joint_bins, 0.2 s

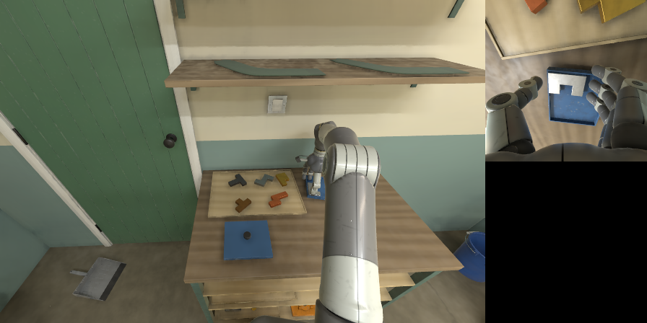R joints 4 51 -5 63 -20 84 -31, 736 -77 58, -7 0 -100, 100 -2 -7, 89, tips 0 -57 176, 30 54 178, 0 55 178, -30 55 178. Torso joints 654. Base. Camera 25 168 735, 77 11 -63, 14 -99 0

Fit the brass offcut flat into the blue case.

121 125 132 121 122 136 116 159 128 126 128 128 131 128 128 131 128 128 131 128 128 128 128 128
